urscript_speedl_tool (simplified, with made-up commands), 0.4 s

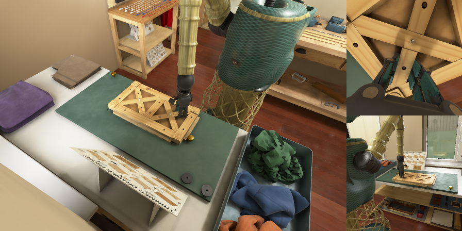R 98 768 682, 1 100 0, -27 0 96, 33. Base. Camera 825, 5 76 65, 100 -7 0

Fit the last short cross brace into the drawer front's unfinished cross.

speedl(in_tool([0.000, 0.000, 0.007, 0.00, 0.00, 0.00]), a=5)
rq_move(255)
set_base([0.000, 0.000, 0.000])
